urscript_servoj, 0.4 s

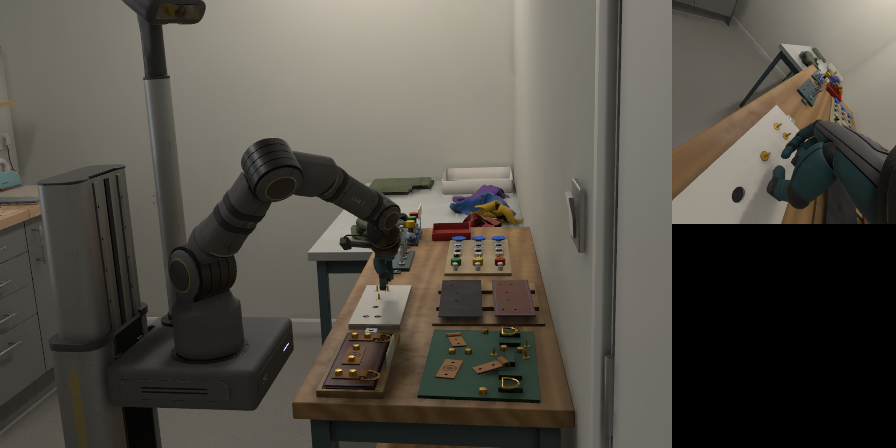R joints 32 41 74 115 -19 33 -45, 361 277 37, 0 -5 -100, 0 100 -5, 5, tips 14 27 90, 15 52 91, 5 36 62. Torso joints 525. Base. Camera 585 -1309 546, -19 96 -22, 98 19 -6
servoj([0.5521, 0.7102, 1.2951, 2.0047, -0.3272, 0.5736, -0.7906])
rq_move(239)
set_thumb([0.014, 0.027, 0.090])
set_index([0.015, 0.052, 0.091])
set_middle([0.005, 0.036, 0.062])
set_torso([0.525])
set_base([0.000, 0.000, 0.0000])

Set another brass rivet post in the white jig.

servoj([0.7749, 0.8202, 1.3227, 1.8568, -0.3271, 0.7772, -0.9971])
set_thumb([0.014, 0.026, 0.090])
set_index([0.015, 0.051, 0.091])
set_middle([0.005, 0.037, 0.062])
set_base([0.000, 0.000, -0.0001])
